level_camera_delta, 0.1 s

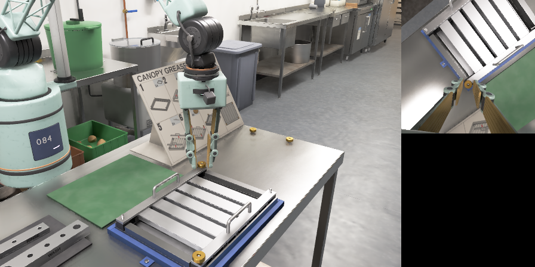R 2 481 908, 0 100 0, -99 0 -13, 32. Base. Camera 1422, 0 41 91, 100 0 0

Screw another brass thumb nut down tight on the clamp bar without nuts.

R500500500500457500500 B500500500
